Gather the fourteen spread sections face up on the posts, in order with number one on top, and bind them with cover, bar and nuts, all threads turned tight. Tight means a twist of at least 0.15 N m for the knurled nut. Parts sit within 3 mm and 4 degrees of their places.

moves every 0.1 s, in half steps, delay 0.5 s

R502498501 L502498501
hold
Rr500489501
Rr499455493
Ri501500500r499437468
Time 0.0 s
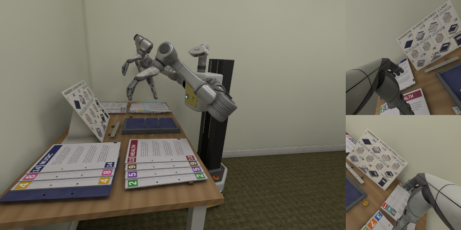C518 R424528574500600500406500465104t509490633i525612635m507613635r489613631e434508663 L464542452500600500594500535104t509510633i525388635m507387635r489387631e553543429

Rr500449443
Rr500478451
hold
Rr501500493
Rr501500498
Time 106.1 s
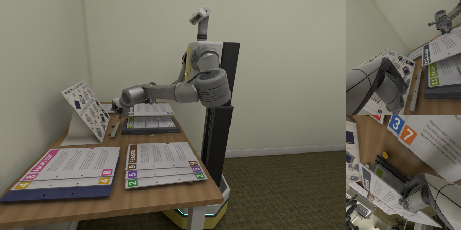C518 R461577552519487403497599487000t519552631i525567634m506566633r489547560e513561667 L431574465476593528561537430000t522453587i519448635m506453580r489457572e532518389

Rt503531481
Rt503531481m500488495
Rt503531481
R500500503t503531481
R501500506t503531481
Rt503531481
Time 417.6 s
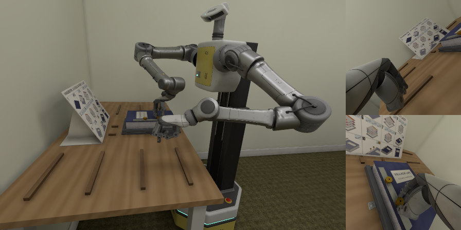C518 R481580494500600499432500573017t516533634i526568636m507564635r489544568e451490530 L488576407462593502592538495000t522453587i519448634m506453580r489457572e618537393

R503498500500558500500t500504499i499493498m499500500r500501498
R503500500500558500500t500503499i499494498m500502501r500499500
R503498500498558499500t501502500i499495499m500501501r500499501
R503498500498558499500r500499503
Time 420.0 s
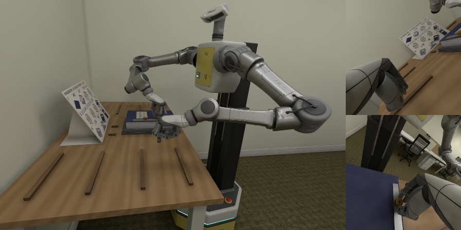C518 R480580490500600501593500463017t515531634i526566636m507563635r489544568e440509575 L488577407462593502592538495000t522453587i519448634m506453580r489457572e618537393

R505498506500544500500t501503499i500498499m500501500r500501500
R506498505498520499500t500501500i500499500m500500499r500499502
Rt500500499i500501500
Rt500501500m500501500
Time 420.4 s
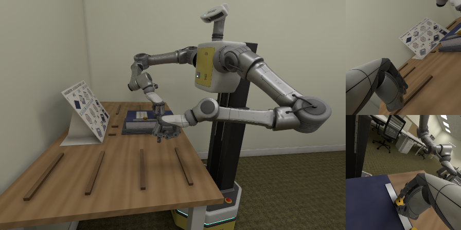C518 R479580491500600501567500426015t516532634i525566636m507561634r489544565e439505584 L488577407462593502592538495000t522453587i519448634m506453580r489457572e618537393

Rt500501500i500501500m500502501
Rt500500499i500501500m500502501
Rt500497499i500505500m500505500
Rt499494499i500509499m500511500r500500503
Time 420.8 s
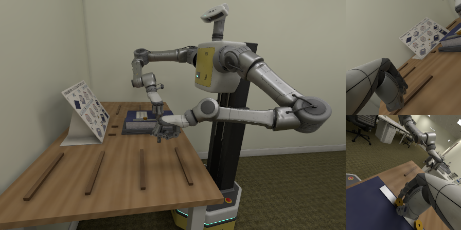C518 R479580491501600500546500411017t515530635i526566636m507561633r489544565e439497586 L488577407462593502592538495000t522453587i519448634m506453580r489457572e618537393

Rt499494500m500511501r500499505
Rt500497500i500504499
Rt500501500r500500503
Rt500503500i500499500
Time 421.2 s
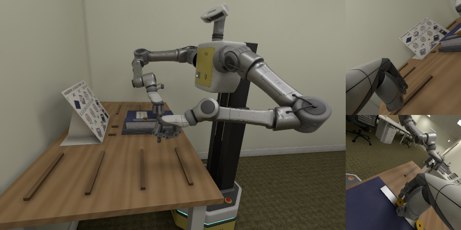C518 R479580491501600500546500411021t515529634i526568636m507563634r489544565e439497586 L489577407462593502592538495000t522453587i519448634m506453580r489457572e618537393

R500500503502486501500
R502500501502464501500
R503498500500448500500
R504498501500442500500
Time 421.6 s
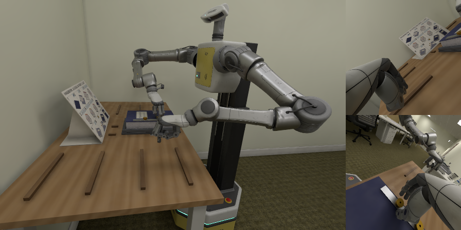C518 R480580491501600500546500411036t514523634i526576635m507574635r489543569e439497586 L489577407462593502592538495000t522453587i519448634m506453580r489457572e618537393

R504500501500440500500
R504500501500440500500
R504498501500442500500
R504498501499442502500
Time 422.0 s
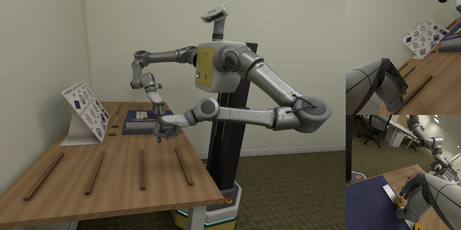C518 R479580491500600501557501418033t514526634i526575635m507575635r489544571e439500586 L489576407462593502592538495000t522453587i519448634m506453580r489457572e618537393

R504500501500440500500
R504500501502440501500
R503498502502442501500
R503498502502442501500
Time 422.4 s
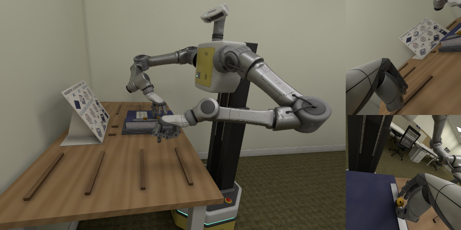C518 R480580491500600501587500451033t515526634i526575635m507575635r489544571e440508580 L488577407462593502592538495000t522453587i519448634m506453580r489457572e618537393

R505500504500442503500
R505500504500442503500
R502498504502442501500
R502498504502440501500
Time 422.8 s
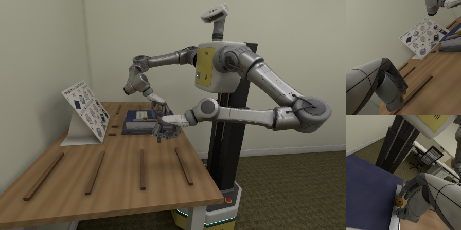C518 R481580491500600500600500500033t515526634i526575635m507575635r489544571e440509569 L488577407462593502592538495000t522453587i519448634m506453580r489457572e618537393

R504500505500440503500
R504500505500442503500
R502498504500442503500
R501498506500440503500
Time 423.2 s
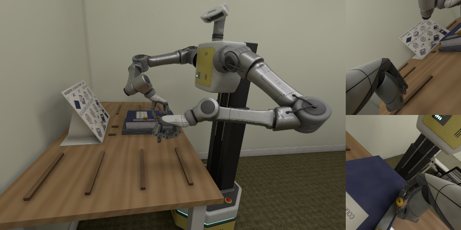C518 R482580491501600500591500542033t515526634i526575635m507575635r489544571e442508557 L488577407462593502592538495000t522453587i519448634m506453580r489457572e618537393

R501500506500440503500
R501500506500442503500
R501498506500442500500
R499498504500442500500
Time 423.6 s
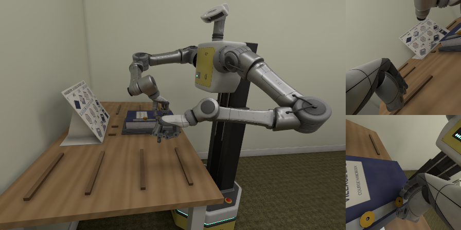C518 R482580492501600500563500578033t515526634i526575635m507575635r489544571e445505546 L488577407462593502592538495000t522453587i519448634m506453580r489457572e618537393

R501498506500442503500
R501498506500442503500
R502498504500442500500
R499498504500442500500
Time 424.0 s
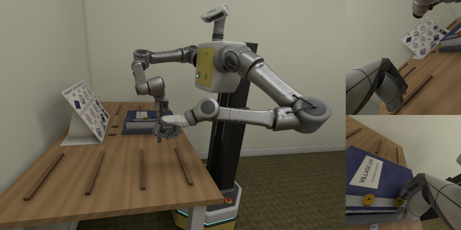C518 R482580493500600500523500597033t515526634i526575635m507575635r489544571e447500538 L488577407462593502592538495000t522453587i519448634m506453580r489457572e618537393

R499498504500442500500
R499498504500442500500
R499498504499442502500
R499498504499442502500
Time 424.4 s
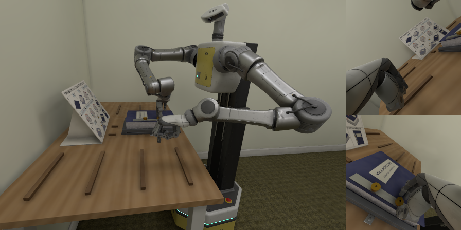C518 R482580493500600500478500598033t515526634i526575635m507575635r489544571e450495532 L489577407462593502592538495000t522453587i519448634m506453580r489457572e618537393

R500498503499442502500
R500498503500442500500
R498498503502442501500
R498498503500442500500
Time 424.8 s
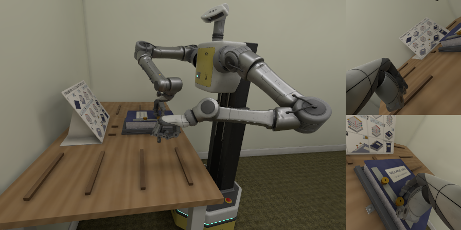C518 R481580494501600500438501579033t515526634i526575635m507575635r489544571e451489529 L488577407462593502592538495000t522453587i519448634m506453580r489457572e618537393

R500498503500456500500
R500496503499478502500
hold
hold
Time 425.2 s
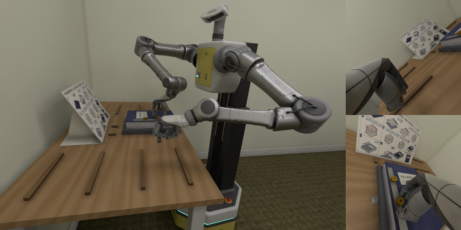C518 R481581494501600500410500544033t515526634i526575635m507575635r489544571e452482527 L489577407462593502592538495000t522453587i519448634m506453580r489457572e618537393

hold
R499500502500476500500
R499500502500452500500
R498498503500442500500
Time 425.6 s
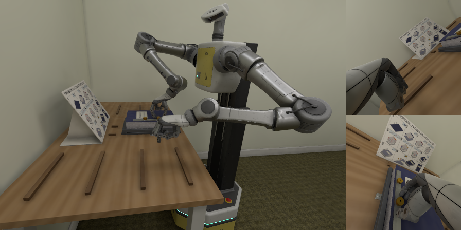C518 R480580494500600500402500518033t515526634i526575635m507575635r489544571e453477527 L489576407462593502592538495000t522453587i519448634m506453580r489457572e618537393

R499498502500440500500
R499496502500442500500
R499496502498446499500e498466519
R500498503498466499500
hold
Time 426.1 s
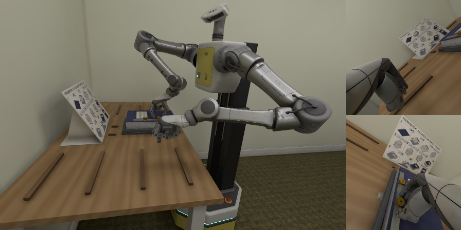C518 R480581494500600500400500501033t515526634i526575635m507575635r489544571e453475528 L488577407462593502592538495000t522453587i519448634m506453580r489457572e618537393

hold
hold
hold
R503498500
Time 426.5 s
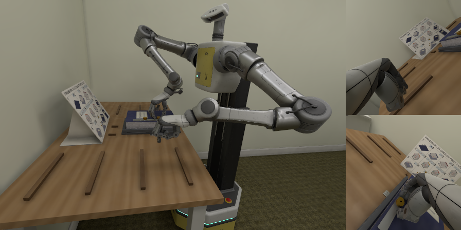C518 R480580493500600501407500463033t515526634i526575635m507575635r489544571e452467532 L488577407462593502592538495000t522453587i519448634m506453580r489457572e618537393

R505496496m500499500
R505496496t501504500i500496500m500495500
Rt501507500i500493500
Rt501509500i500491500m500495500
Rt500503500i500496500m500495500
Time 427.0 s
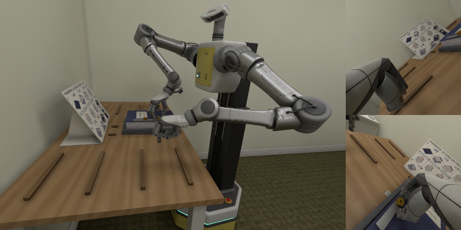C518 R480580493500600500411500454033t515526634i526575635m507575635r489544571e452466533 L488577407462593502592538495000t522453587i519448634m506453580r489457572e618537393

Rt500498500m500498500
Rt501511497i499496499m500495498r500500499
Rt502525491i498489496m499490495r500500497
R500498503500508500500t502525491m499489495
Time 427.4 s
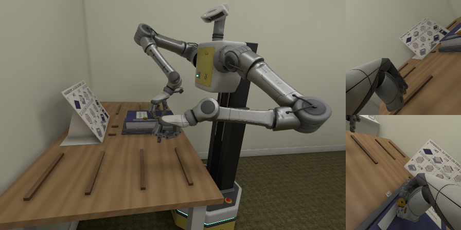C518 R480580493500600500411500454025t515529634i526571635m507571635r489544571e452466532 L489577407462593502592538495000t522453587i519448634m506453580r489457572e618537393

R500498503500546500500t502526490i498488495m499488494r500500497
R500498503500588500500t503529488i498487495m500487494r500500497
R502498501500606500500t503532486i497485494m500487494r500500497
R502498501502610501500t503534484i497484493m500486493r500501497
R500498503502612501500t503532486i497485494r500501497
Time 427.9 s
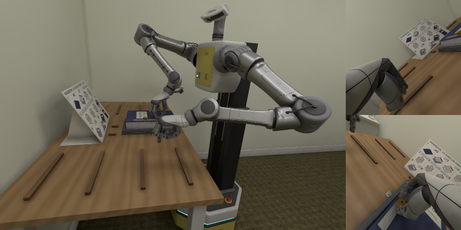C518 R480580493501600500411501454017t516534633i526566635m507567635r489544570e452466532 L488577407462593502592538495000t522453587i519448634m506453580r489457572e618537393

R500498503500612500500t502530487m500487494r500501497
R502498504500610500500t502528488i496487495m500488494r500501497
R502498504500610500500t501526489i497488495m500489495
R503498502500610500500t501524491i497488496m500490496r500501499
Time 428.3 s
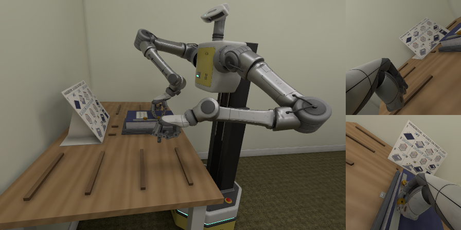C518 R480580493501600500400501506014t516535633i526565634m506566634r489544566e453475528 L489577407462593502592538495000t522453587i519448634m506453580r489457572e618537393

R503498502500610500500t501523491m500491496r500501499
R503498502500610500500t501522492i497488496
R505498504498610499500t500521492m500491496e478538554
R505498504498610499500t500521492
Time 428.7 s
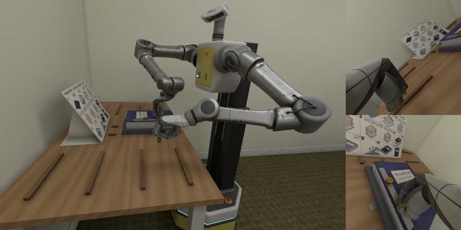C518 R480580492500600500438500578014t516535633i526565634m506565634r489545562e452488528 L488577407462593502592538495000t522453587i519448634m506453580r489457572e618537393

R503498502498610499500t500522492m500492496
R504498501498610499500t501523491m500491496
R504498501498612499500t501525490i498487495
R504498501498610499500t501525490
